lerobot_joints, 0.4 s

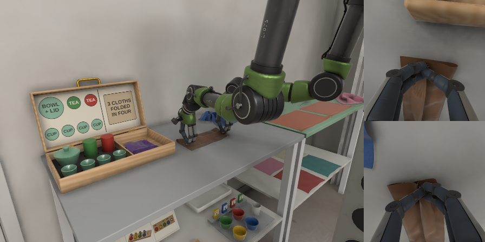R joints -16 3 87 -14 -54 -157, 532 -111 873, -2 0 -100, -100 4 2, 0, tips 0 -7 146, 12 5 147, -12 5 146. L joints -15 4 85 -12 -52 -160, 541 112 871, -2 -1 -100, 100 0 -2, 0, tips 0 3 141, 12 -5 145, -12 -5 145. Torso joints 768. Base. Camera -192 709 1290, 75 -58 -32, -61 -79 -1
{"right_j1.pos": -16.4, "right_j2.pos": 3.2, "right_j3.pos": 86.6, "right_j4.pos": -14.4, "right_j5.pos": -53.6, "right_j6.pos": -156.8, "right_grip.pos": 0, "right_thumb_x.pos": 0.0, "right_thumb_y.pos": -6.6, "right_thumb_z.pos": 145.6, "right_index_x.pos": 11.5, "right_index_y.pos": 5.2, "right_index_z.pos": 146.8, "right_middle_x.pos": -11.5, "right_middle_y.pos": 4.5, "right_middle_z.pos": 146.3, "left_j1.pos": -15.3, "left_j2.pos": 4.3, "left_j3.pos": 84.9, "left_j4.pos": -11.9, "left_j5.pos": -51.9, "left_j6.pos": -160.3, "left_grip.pos": 0, "left_thumb_x.pos": 0.0, "left_thumb_y.pos": 2.8, "left_thumb_z.pos": 141.3, "left_index_x.pos": 11.5, "left_index_y.pos": -4.6, "left_index_z.pos": 144.7, "left_middle_x.pos": -11.5, "left_middle_y.pos": -4.8, "left_middle_z.pos": 145.1, "t1.pos": 767.9, "forward.pos": 0.0, "left.pos": 0.0, "turn_left.pos": 0.0}

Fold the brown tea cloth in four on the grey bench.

{"right_j1.pos": -16.5, "right_j2.pos": 2.6, "right_j3.pos": 87.3, "right_j4.pos": -14.5, "right_j5.pos": -53.7, "right_j6.pos": -156.7, "right_grip.pos": 10, "right_thumb_x.pos": 0.0, "right_thumb_y.pos": -21.6, "right_thumb_z.pos": 145.5, "right_index_x.pos": 11.5, "right_index_y.pos": 20.3, "right_index_z.pos": 146.8, "right_middle_x.pos": -11.5, "right_middle_y.pos": 17.6, "right_middle_z.pos": 146.1, "left_j1.pos": -15.6, "left_j2.pos": 3.7, "left_j3.pos": 85.5, "left_j4.pos": -12.0, "left_j5.pos": -51.9, "left_j6.pos": -160.1, "left_grip.pos": 12, "left_thumb_x.pos": 0.0, "left_thumb_y.pos": 21.9, "left_thumb_z.pos": 145.3, "left_index_x.pos": 11.5, "left_index_y.pos": -19.7, "left_index_z.pos": 145.8, "left_middle_x.pos": -11.5, "left_middle_y.pos": -18.9, "left_middle_z.pos": 146.1, "t1.pos": 767.8, "forward.pos": 0.1, "left.pos": -0.2, "turn_left.pos": 0.0}
